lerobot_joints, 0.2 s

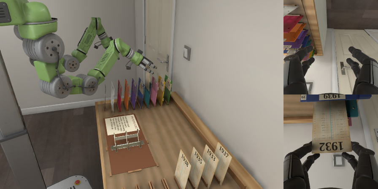R joints -24 5 52 66 -6 -97 -23, 685 -89 276, 75 -29 -59, 36 93 0, 75, tips 18 -47 147, 18 43 147, -18 39 147, -18 -40 147. L joints 8 10 49 82 118 165 -5, 590 220 288, 39 -15 -91, 35 94 0, 94, tips 18 55 147, 18 -55 147, -18 -55 147, -18 54 147. Torso joints 796. Base. Camera -48 -1060 719, 50 73 -46, 82 -57 -1
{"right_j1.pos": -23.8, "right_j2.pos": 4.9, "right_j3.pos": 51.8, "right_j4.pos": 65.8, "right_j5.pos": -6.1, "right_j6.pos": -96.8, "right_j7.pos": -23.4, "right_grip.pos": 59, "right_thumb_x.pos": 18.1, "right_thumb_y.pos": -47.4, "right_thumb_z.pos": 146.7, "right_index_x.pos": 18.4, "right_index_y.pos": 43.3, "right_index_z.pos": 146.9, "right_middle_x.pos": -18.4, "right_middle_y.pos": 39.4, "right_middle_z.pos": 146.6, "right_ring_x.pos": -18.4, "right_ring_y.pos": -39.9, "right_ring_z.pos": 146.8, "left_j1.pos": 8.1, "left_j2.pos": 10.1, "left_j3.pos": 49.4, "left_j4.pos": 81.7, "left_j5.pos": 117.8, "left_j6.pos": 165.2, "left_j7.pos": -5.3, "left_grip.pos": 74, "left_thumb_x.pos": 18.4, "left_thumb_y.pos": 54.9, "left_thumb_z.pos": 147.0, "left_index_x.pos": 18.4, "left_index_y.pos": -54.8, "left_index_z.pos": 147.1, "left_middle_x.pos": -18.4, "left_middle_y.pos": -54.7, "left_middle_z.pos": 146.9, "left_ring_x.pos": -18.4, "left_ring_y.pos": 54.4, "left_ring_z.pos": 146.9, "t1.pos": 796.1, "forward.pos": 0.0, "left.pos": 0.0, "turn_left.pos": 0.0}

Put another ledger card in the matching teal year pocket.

{"right_j1.pos": -23.6, "right_j2.pos": 5.5, "right_j3.pos": 51.3, "right_j4.pos": 65.3, "right_j5.pos": -6.5, "right_j6.pos": -95.9, "right_j7.pos": -23.6, "right_grip.pos": 47, "right_thumb_x.pos": 18.1, "right_thumb_y.pos": -46.1, "right_thumb_z.pos": 146.8, "right_index_x.pos": 18.4, "right_index_y.pos": 40.4, "right_index_z.pos": 146.9, "right_middle_x.pos": -18.4, "right_middle_y.pos": 39.1, "right_middle_z.pos": 146.5, "right_ring_x.pos": -18.4, "right_ring_y.pos": -39.6, "right_ring_z.pos": 146.8, "left_j1.pos": 8.1, "left_j2.pos": 10.1, "left_j3.pos": 49.4, "left_j4.pos": 81.7, "left_j5.pos": 117.8, "left_j6.pos": 165.2, "left_j7.pos": -5.3, "left_grip.pos": 75, "left_thumb_x.pos": 18.4, "left_thumb_y.pos": 55.8, "left_thumb_z.pos": 147.0, "left_index_x.pos": 18.4, "left_index_y.pos": -54.7, "left_index_z.pos": 147.0, "left_middle_x.pos": -18.4, "left_middle_y.pos": -54.6, "left_middle_z.pos": 146.8, "left_ring_x.pos": -18.4, "left_ring_y.pos": 54.7, "left_ring_z.pos": 146.9, "t1.pos": 796.1, "forward.pos": 0.0, "left.pos": -0.1, "turn_left.pos": 0.0}
